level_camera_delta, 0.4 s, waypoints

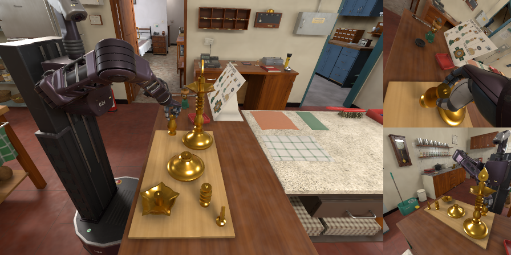R -81 435 752, 0 100 0, 62 0 78, 31, tips 13 16 104, 20 60 105, 5 59 105, -9 36 47, -18 35 42. Base. Camera 1395, 2 55 84, 100 -3 0

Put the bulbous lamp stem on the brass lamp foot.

R500492500500500500485t502526492i498486496m500487495r500500500l500500500 B500500500
